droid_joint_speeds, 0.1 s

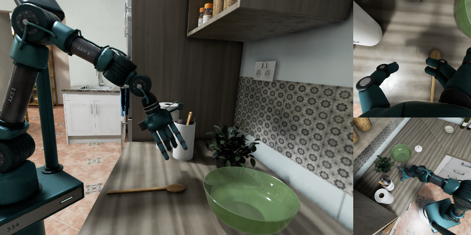R joints -35 16 108 -3 29 78, 494 352 124, 34 29 -89, 75 -66 7, 54, tips 0 -37 132, 35 102 129, 12 35 134, -12 35 135, -35 103 129. Camera 890 -223 406, -53 81 -24, 83 55 5

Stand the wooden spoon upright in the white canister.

[0.36, 0.37, -0.44, -0.01, 0.77, -0.18, 0.57, 0.000, 0.000, 0.000, 0.000, 0.000, 0.000, 0.000, 0.000, 0.000, 0.000, 0.000, 0.000, 0.000, 0.000, 0.000]
